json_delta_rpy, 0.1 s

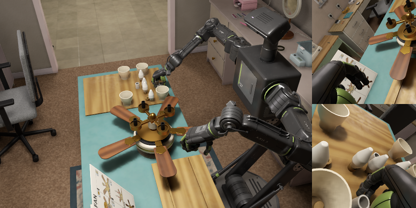R 398 -511 45, 0 1 -100, 88 -48 0, 18, tips 15 28 124, 24 61 125, 6 63 125, -10 40 62, -21 39 56. L 433 344 368, 0 0 -100, -82 57 0, 49, tips 15 -15 124, 24 -78 125, 6 -79 126, -9 -40 66, -22 -39 60. Base. Camera 709 1088 1220, -14 -77 -63, -98 21 -4

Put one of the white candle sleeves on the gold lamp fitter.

{"right": {"position": {"x": 0.7, "y": 2.7, "z": 17.4}, "grip": 0.04, "ring": {"ring_x": 0.1, "ring_y": 0.0, "ring_z": -1.5}, "little": {"little_x": -0.5, "little_y": -0.7, "little_z": -1.0}}}
